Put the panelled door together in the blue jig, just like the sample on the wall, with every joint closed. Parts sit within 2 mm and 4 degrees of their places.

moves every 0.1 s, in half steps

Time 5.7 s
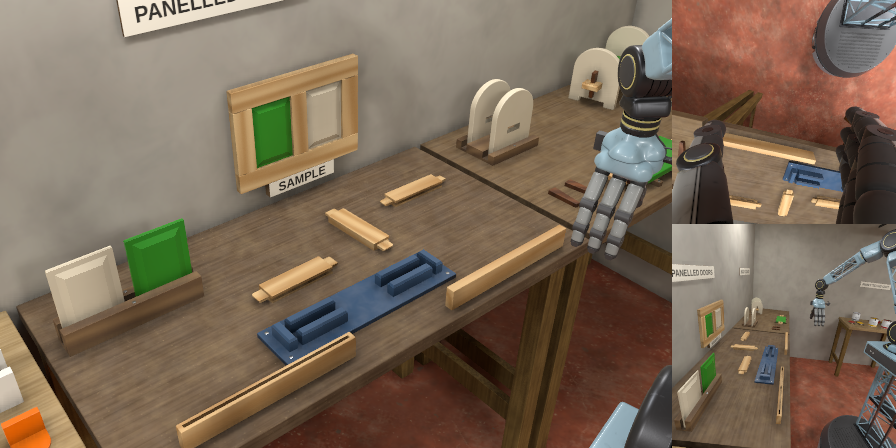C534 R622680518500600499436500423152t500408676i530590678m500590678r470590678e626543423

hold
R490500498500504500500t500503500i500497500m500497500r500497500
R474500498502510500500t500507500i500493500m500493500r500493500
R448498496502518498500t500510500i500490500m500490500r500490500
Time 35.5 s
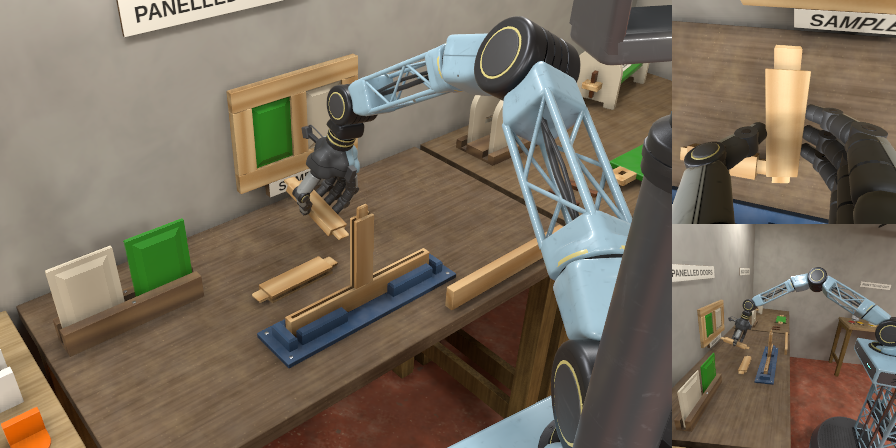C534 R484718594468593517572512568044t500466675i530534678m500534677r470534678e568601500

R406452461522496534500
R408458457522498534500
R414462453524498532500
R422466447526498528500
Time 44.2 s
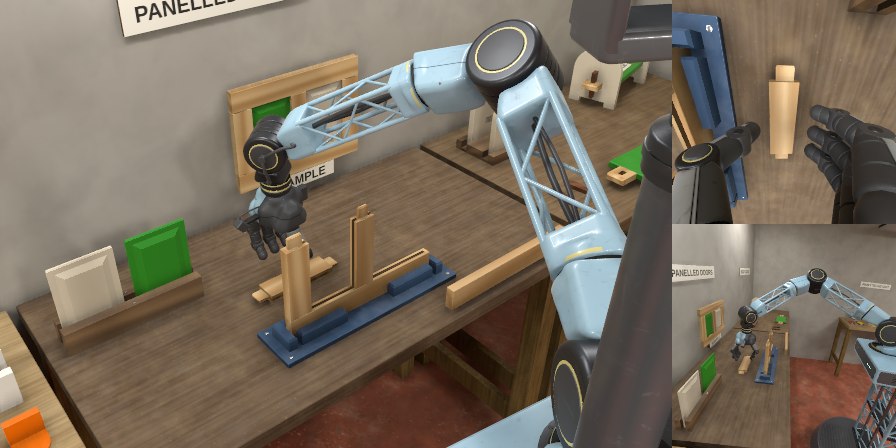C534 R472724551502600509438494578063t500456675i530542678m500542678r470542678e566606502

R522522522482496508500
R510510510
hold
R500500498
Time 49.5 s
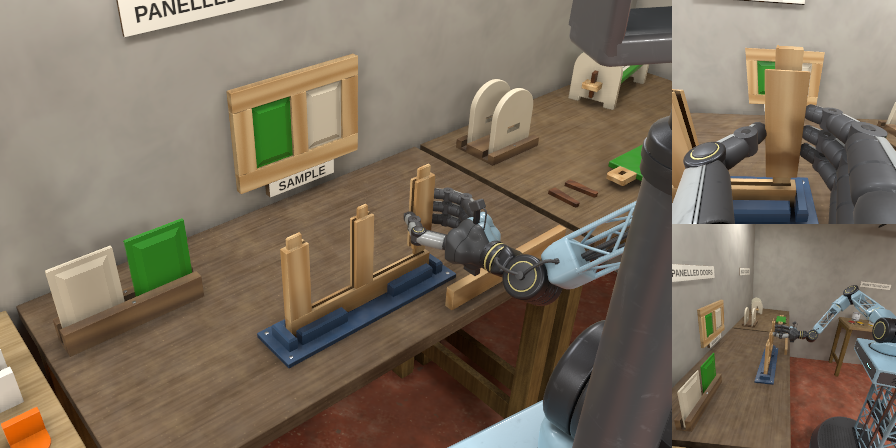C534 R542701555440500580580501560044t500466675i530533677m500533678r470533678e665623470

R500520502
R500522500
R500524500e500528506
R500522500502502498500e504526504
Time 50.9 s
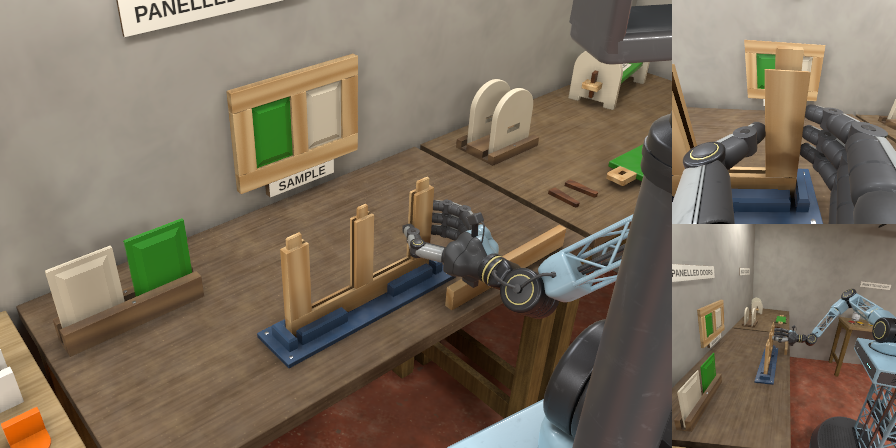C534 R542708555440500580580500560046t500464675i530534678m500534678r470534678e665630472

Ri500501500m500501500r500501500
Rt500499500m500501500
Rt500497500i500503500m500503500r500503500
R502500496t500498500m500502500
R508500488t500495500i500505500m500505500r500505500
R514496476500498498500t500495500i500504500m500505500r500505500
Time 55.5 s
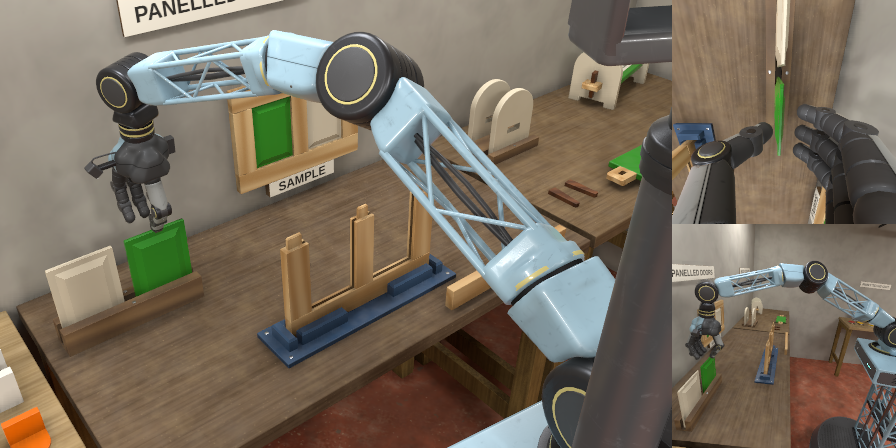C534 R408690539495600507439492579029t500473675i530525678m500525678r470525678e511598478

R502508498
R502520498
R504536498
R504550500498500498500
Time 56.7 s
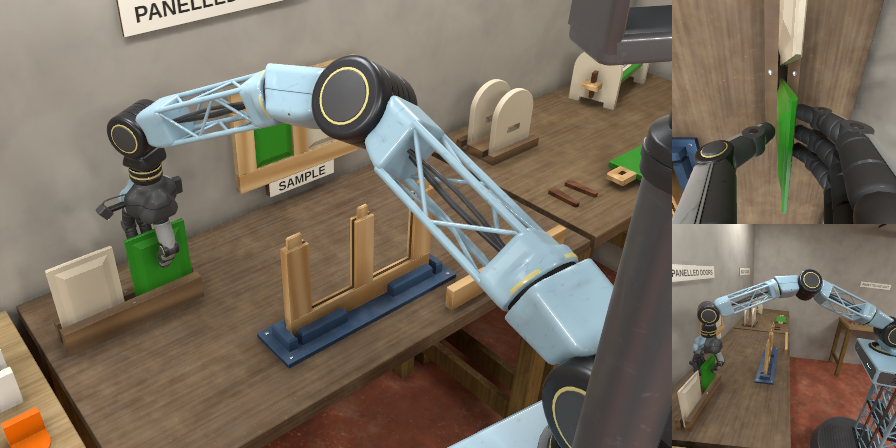C534 R409711539496600506439493579022t500476675i530521678m500521678r470521678e509607481

Rt500504500i500495500m500496500r500496500
Rt500504500i500495500m500496500r500496500
Rt500504500i500495500m500496500r500496500
Rt500499500i500499500m500496500r500496500
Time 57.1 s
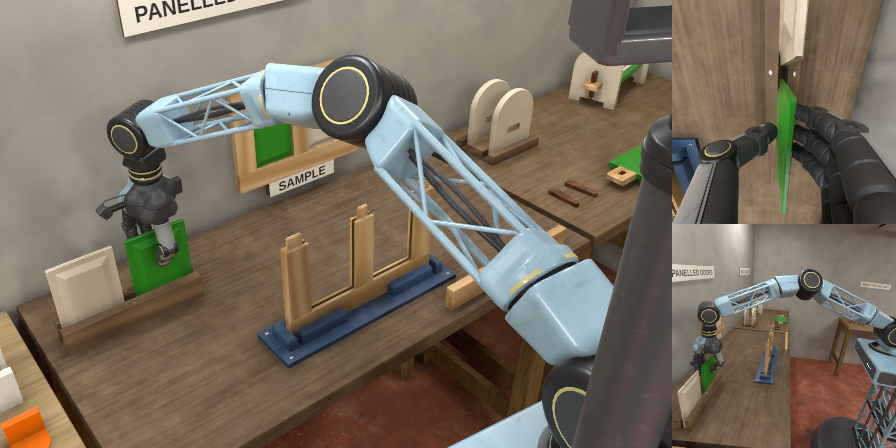C534 R409711538496600506439493579014t500480676i530516678m500517678r470517678e509607481

R502498500m500495500r500501500
R502490500t500508497i500495498m500497499r500497499
R500476500t500518493i500491496m500494497r500492497
R500454500t500525489i500487495m500490495r500488495
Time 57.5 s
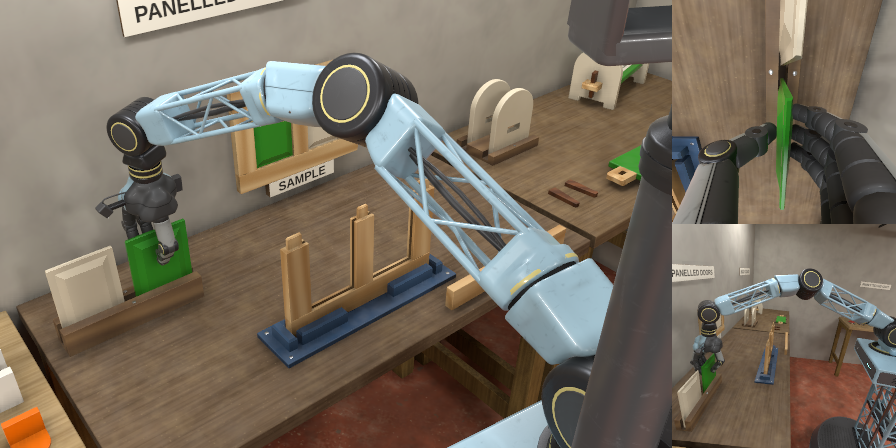C534 R409709538496600506439493579012t500480675i530515678m500515678r470516678e509606481

R504434500
R518422500t500522490m500489495
R536422502
R562422503
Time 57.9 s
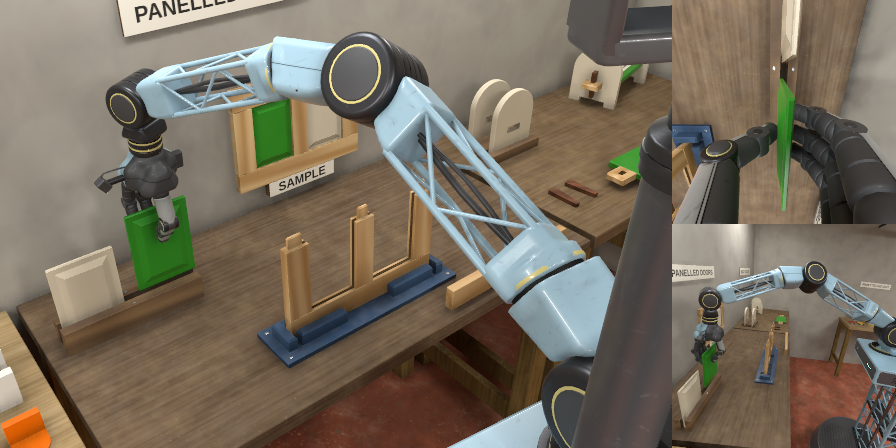C534 R412695538496600506439493579010t500482675i530515678m500515678r470515677e514596479

R582424501e578422499
R598424499
R602428495
R606432489
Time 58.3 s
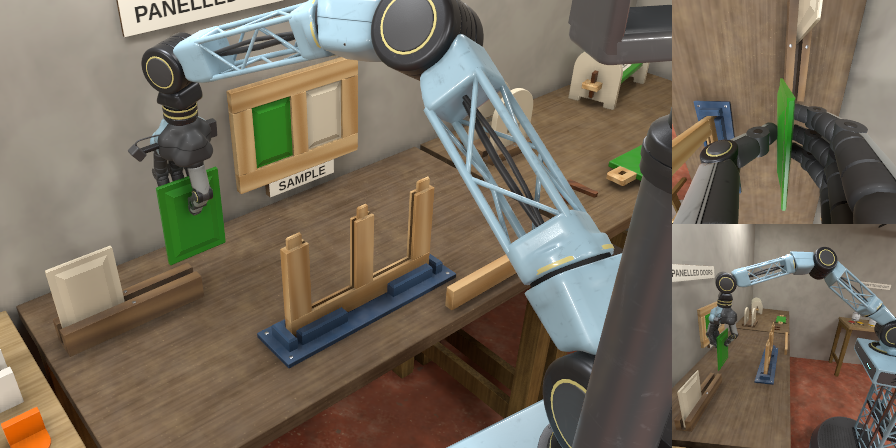C534 R431679538495600506439492579010t500482675i530515678m500515678r470515677e531579477

R606436481
R610440475e592422465
R610444469e592426459
R612448467e588430451
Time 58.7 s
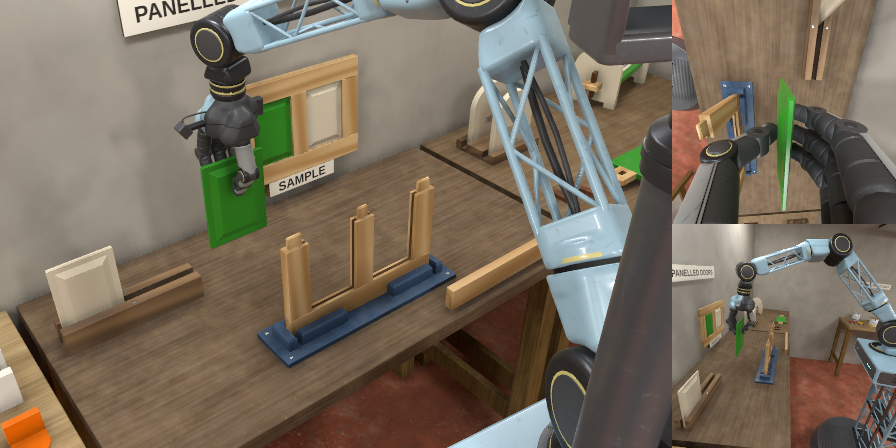C534 R453667533495600507439492579010t500482675i530515678m500515678r470515677e550562470

R612450467498502500500e583432443
R612452467e579436439
R612450471e573442433
R608450473e565448431
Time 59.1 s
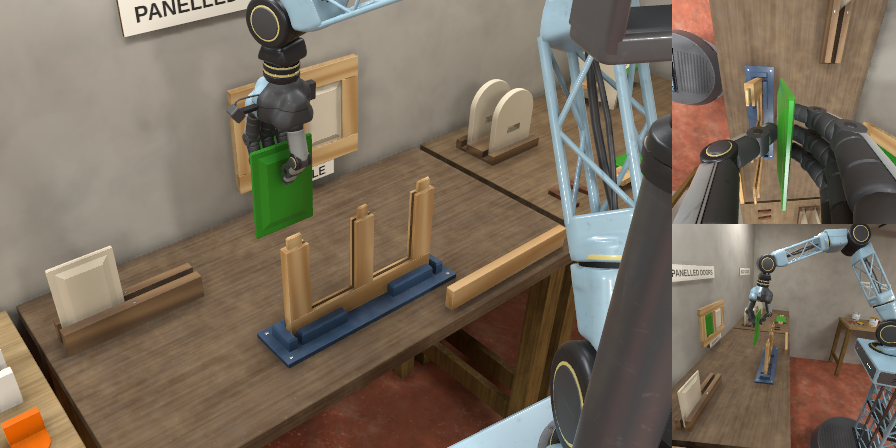C534 R477657527494600507440491579010t500482675i530515678m500515678r470515677e567548456

R600454477e555454434
R576464481e540466448
R552476490e524480466
R524488496e510492484
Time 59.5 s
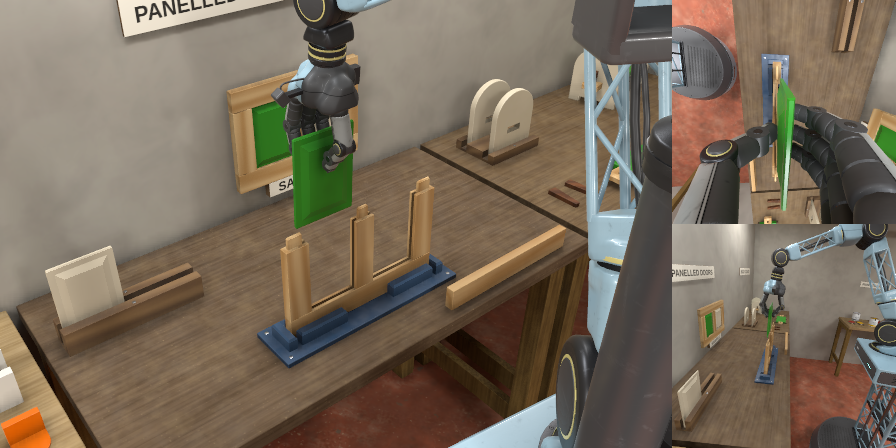C534 R493649523495600506440492579010t500482675i530515678m500515678r470515677e577540444

Re502500498
R500500500500500498500
hold
hold
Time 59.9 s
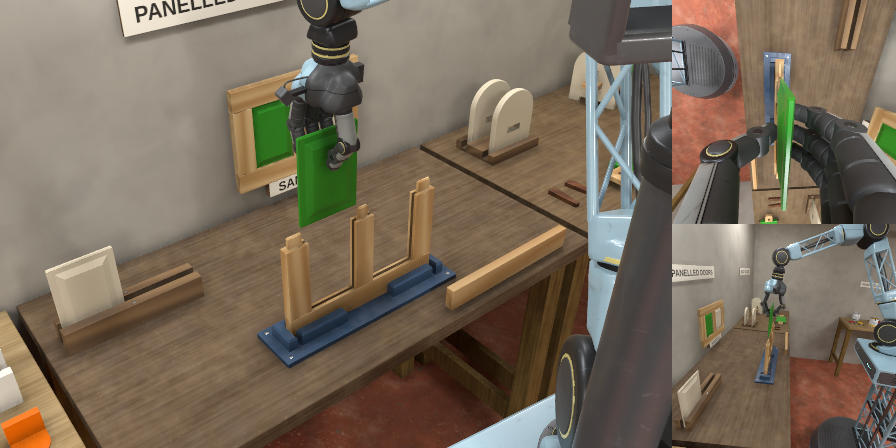C534 R494649523495600506440492579010t500482675i530515678m500515678r470515677e577540444

R502504500498500500500
R502512502498500498500
R502522502498500498500
R500530500
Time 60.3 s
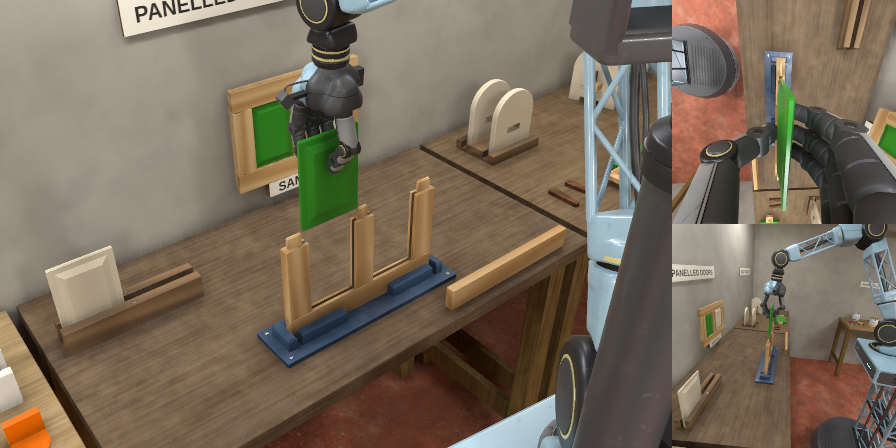C534 R495651523496600505440494579010t500482675i530515678m500515678r470515677e576541445

R500532498
R500528498
R500520500
R500512500
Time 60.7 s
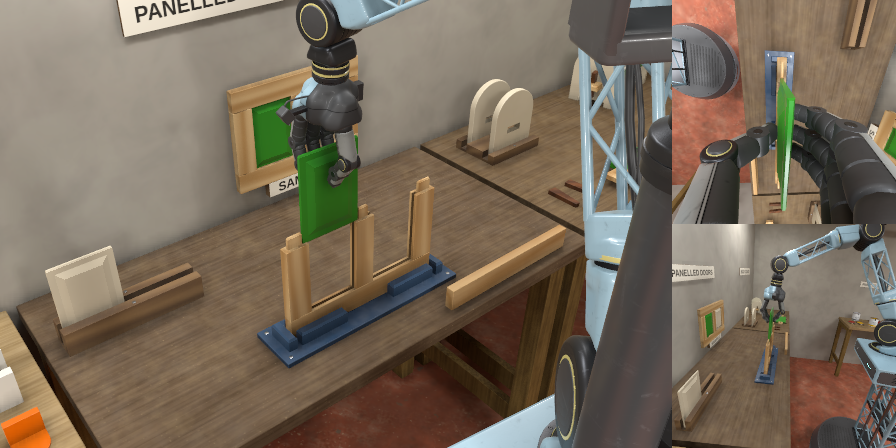C534 R494657523496600505439494579010t500482675i530515678m500515678r470515677e576542448

R502504500
hold
hold
hold
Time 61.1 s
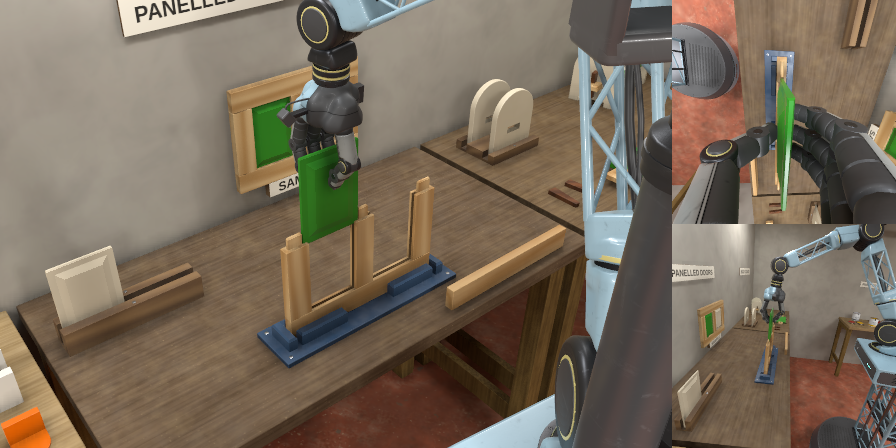C534 R495658523496600505440494579010t500482675i530515678m500515678r470515677e576542448

R500512500
R500526500
R500550500
R500566500e498520534
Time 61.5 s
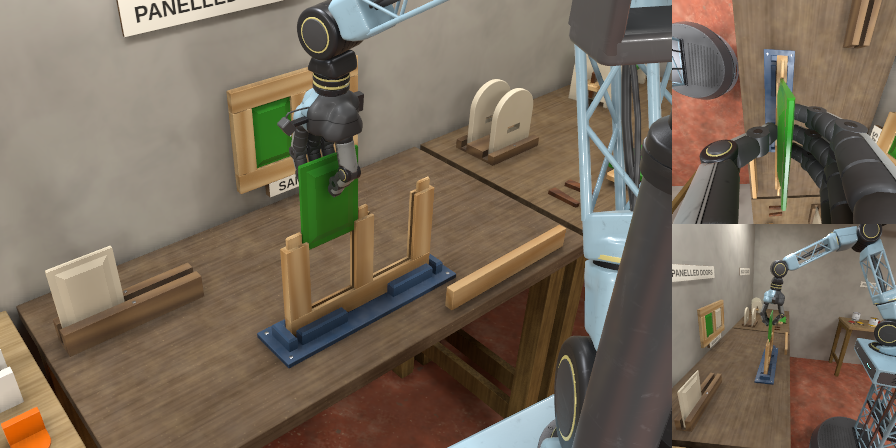C534 R495664523496600505440494579010t500482675i530515678m500515678r470515677e575543450

R500580498
R502584500
R502584498
R500582500
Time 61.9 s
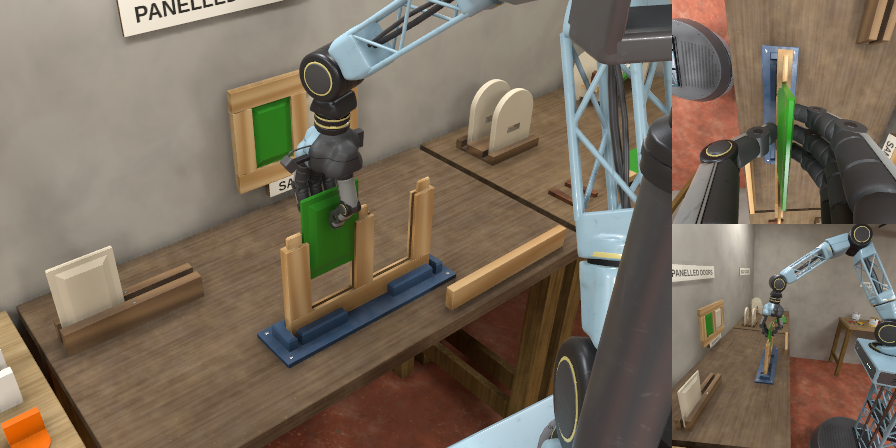C534 R495681523496600505439494579010t500482675i530515678m500515678r470515677e573549459

R500578500
R500568500e490528534
R500552498
R502536500
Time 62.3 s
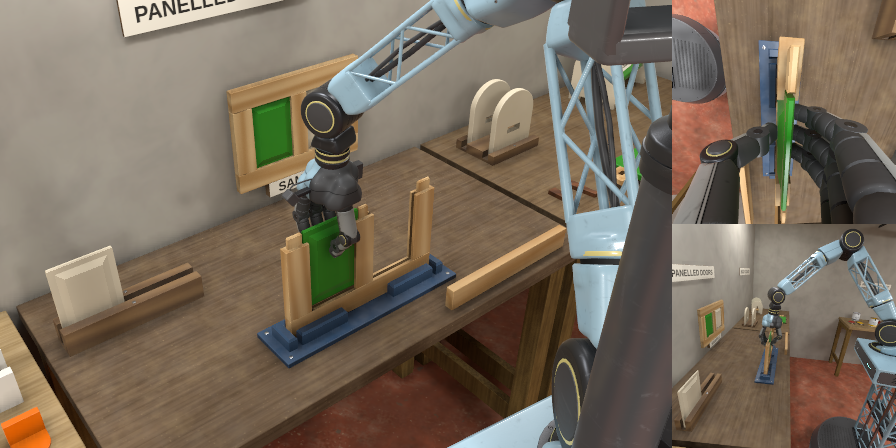C534 R495696523496600504439494579010t500482675i530515678m500515678r470515677e571555466

R502520500
R500512498
hold
hold
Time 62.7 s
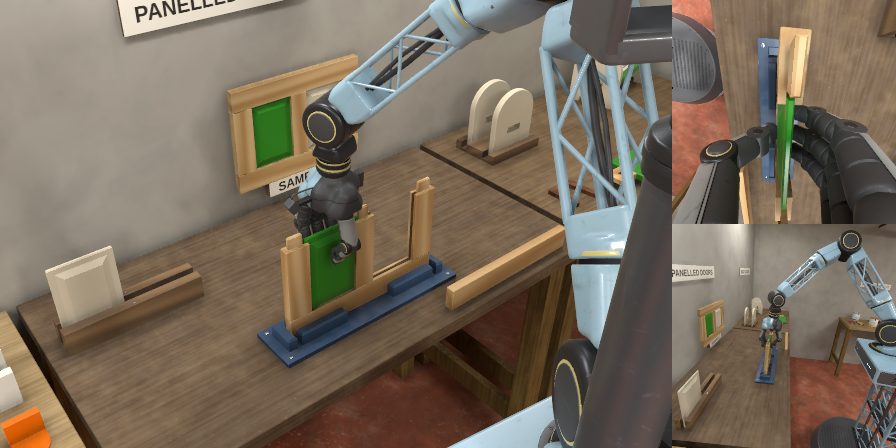C534 R495699523496600505439494579010t500482675i530515678m500515677r470515677e570556467

hold
R498500498
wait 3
Rt500511496i500493498m500494498r500494498
Rt500501500i500499500m500499500r500499500
Rt500499500i500501500m500501500r500501500
hold
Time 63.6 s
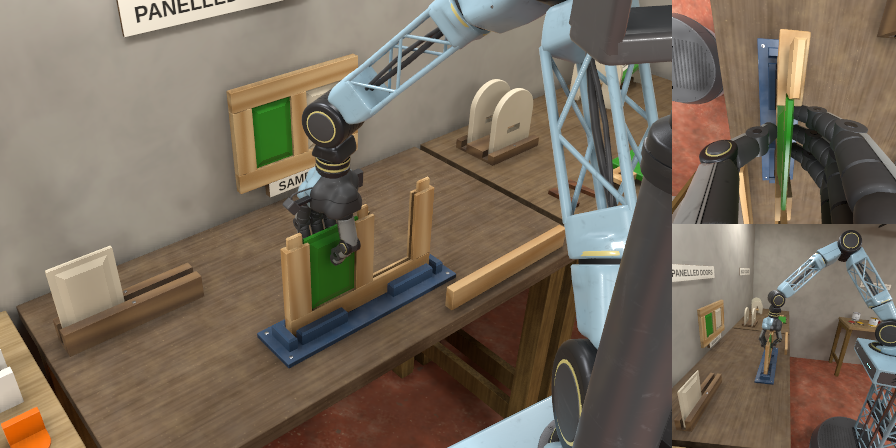C534 R495699523496600505439494579013t500480675i530516678m500516678r470517678e570556467

Rt500500499i500501500m500501500r500501500
Rt500499500i500501500m500501500r500501500
Rt500496500i500504500m500504500r500504500
R500498500t500499500i500501500m500501500r500501500
R500488500t500496500i500505500m500505500r500505500
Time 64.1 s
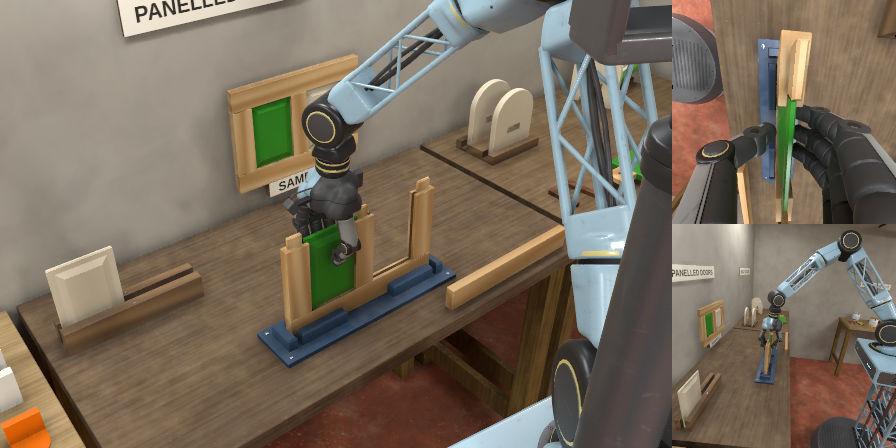C534 R494699522496600505439494579018t500477675i530519678m500519678r470519678e570556467

R500474500t500496500i500505500m500505500
R500452500i500505500r500504500
R498432500t500499500i500502500m500502500
R490422504t500498500i500503500m500502500r500503500
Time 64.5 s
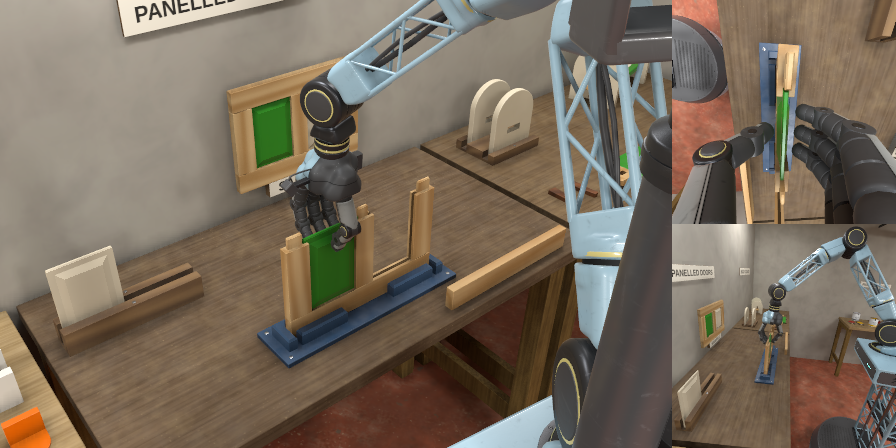C534 R494688523496600505439494579026t500474675i530523678m500524678r470523678e571552462

R480426508m500502500
R452436518e490502500
R428448527
R406464531
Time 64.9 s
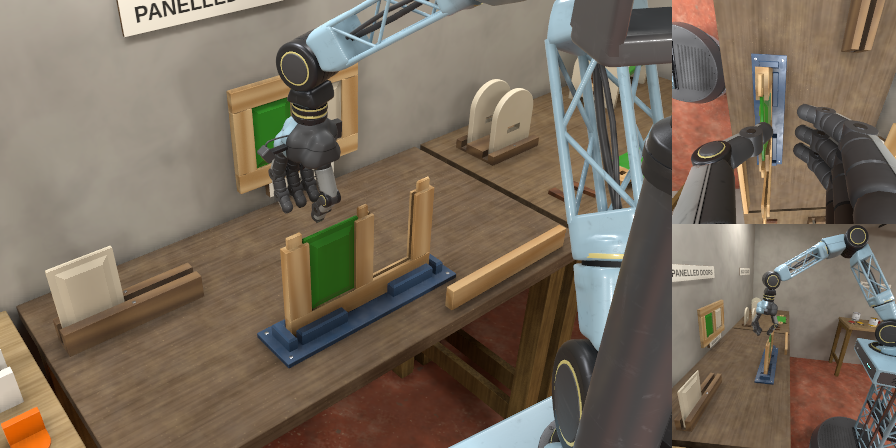C534 R483675527496600505439494579029t500473675i530526678m500525678r470526678e569551461

R394478533
R388488529
R388496527
R388504521
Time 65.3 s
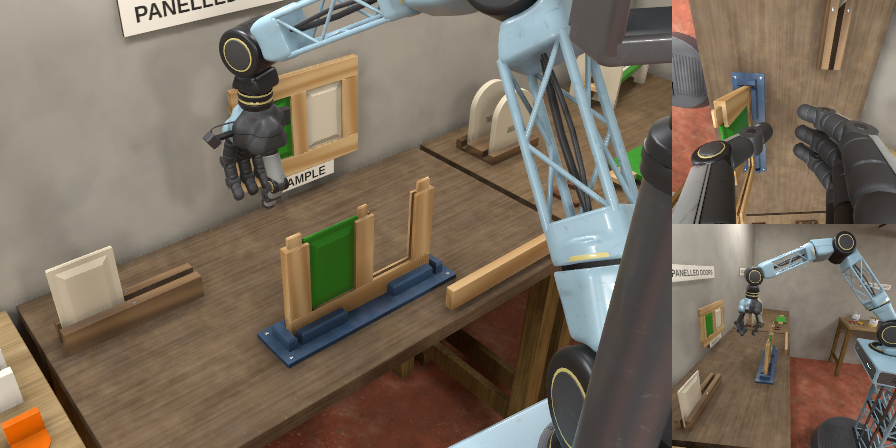C534 R460673533497600504440495580030t500473675i530526678m500525678r470526678e555560469

R386510517502498502500e424556535
R384516511e422558529
R386520507e416560521
R386522497e412560511
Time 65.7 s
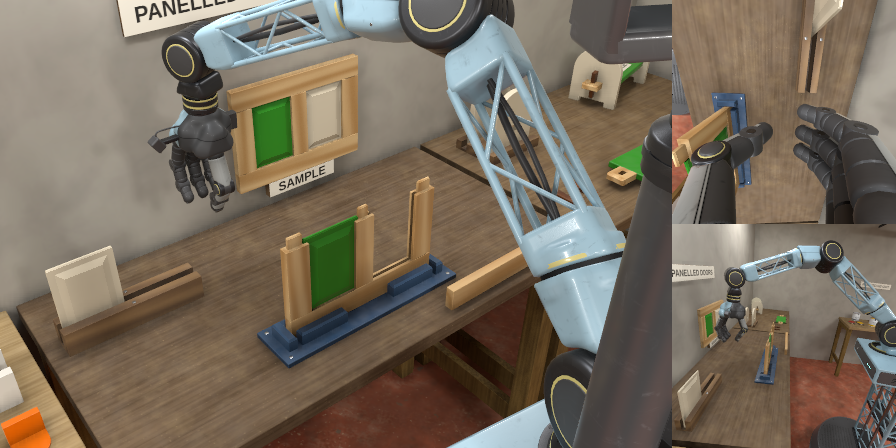C534 R436676535496600504439495579030t500473675i530526678m500526678r470526678e537573476

R386524491e412562505
R388526485e412562499
R390528481e412562493
R392528473e414562487
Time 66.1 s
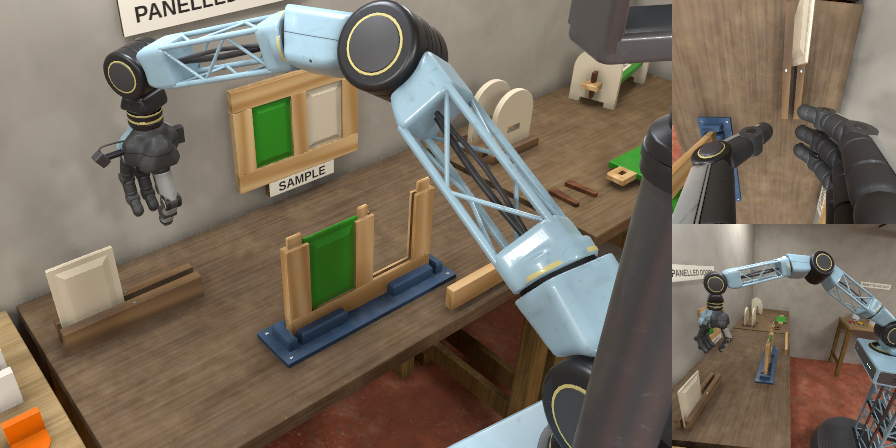C534 R412682532497600504439495579030t500473675i530526678m500526678r470526678e518587476

R394526467e416564479
R396524459504498502500e418560473
R400524455
R408522451
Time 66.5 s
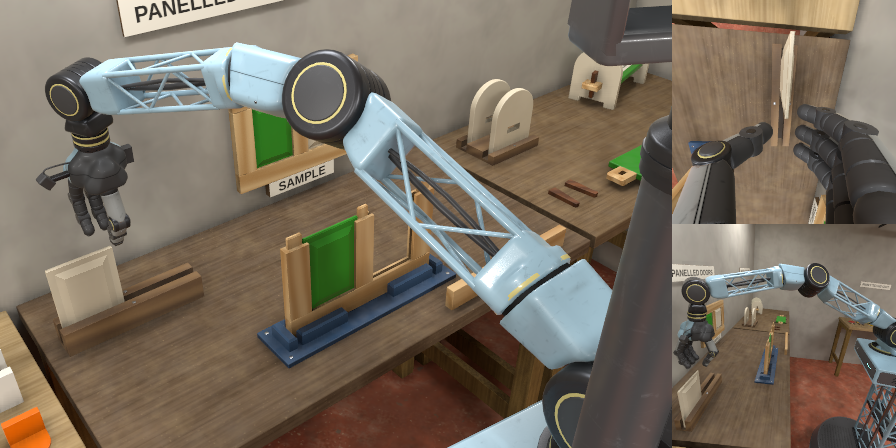C534 R393687524496600505439493579030t500473675i530526678m500526678r470526678e500601471

R418520451
R440514461
R460508474
R482502488
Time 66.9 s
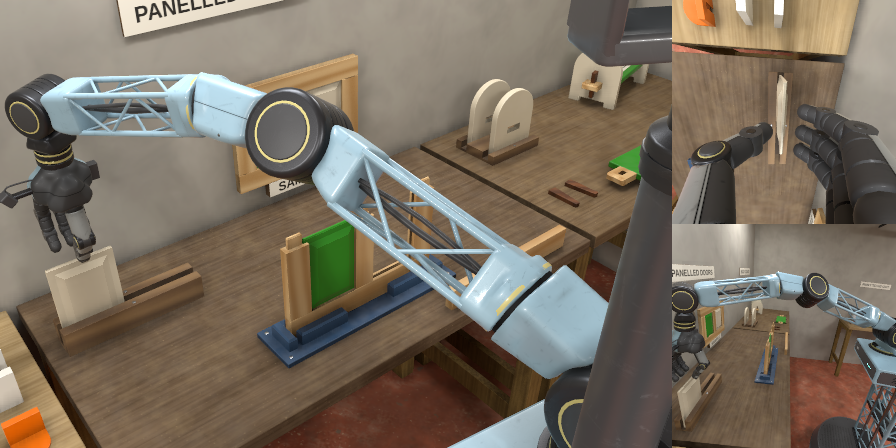C534 R379690516496600506439493579030t500473675i530526678m500526678r470526678e488610464

R494500496
hold
hold
hold
hold
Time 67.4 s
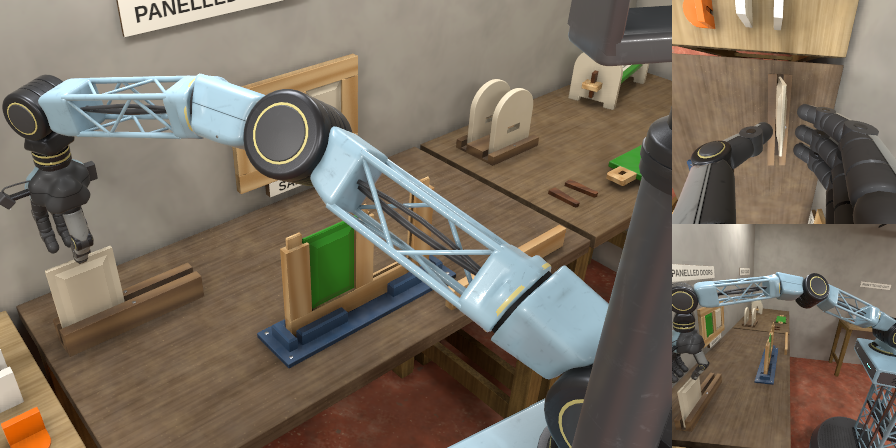C534 R379690515496600506439493579030t500473675i530526678m500526678r470526678e487611463

R502508500
R502518500
R502536500
R502548500
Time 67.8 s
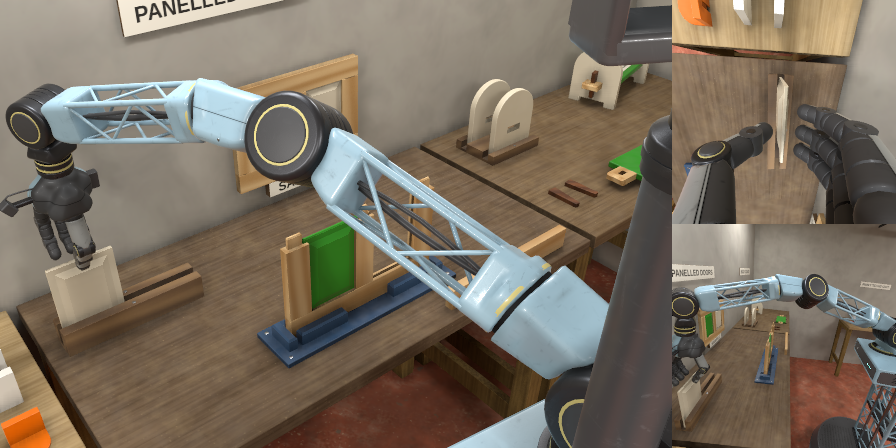C534 R379695515496600506439493579030t500473675i530526678m500526678r470526678e487611464

R502560500
R502562500
R502556500
R500548500t500501500i500498500m500498500r500499500
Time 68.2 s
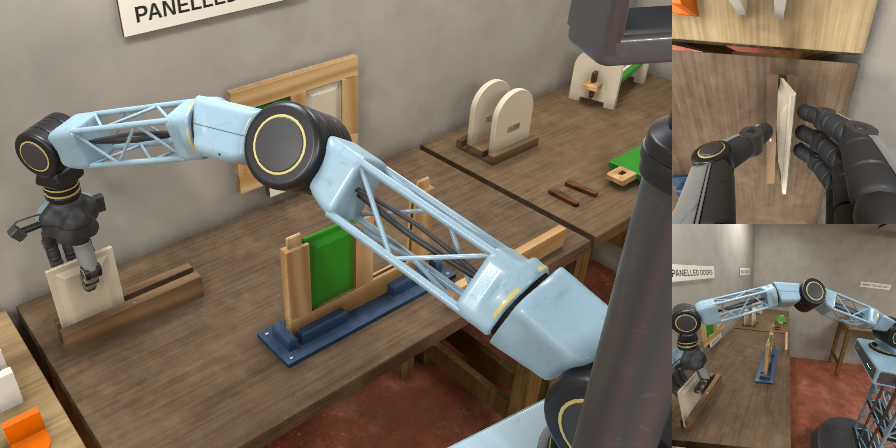C534 R380708515496600506439493579030t500473675i530526678m500525678r470526678e487615465

R500534500t500504500i500495500m500495500r500495500
R500518500i500495500
R502506500t500504500i500495500m500495500r500495500e502504506
Rt500504501i500495500m500495500r500495500e502504506
